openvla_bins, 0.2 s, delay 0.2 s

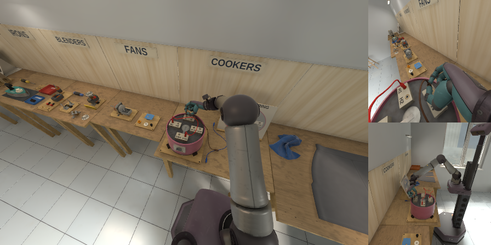R 12 -59 807, -68 66 31, -42 -70 58, 1, tips 17 34 106, 19 56 108, 7 45 63, -10 43 56, -22 41 51. Base. Camera 795, 0 -62 -78

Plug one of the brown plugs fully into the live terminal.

128 129 130 128 128 128 0 128 128 128 128 128 128 128 128 128 128 128 128 128 128 128 128 128 128
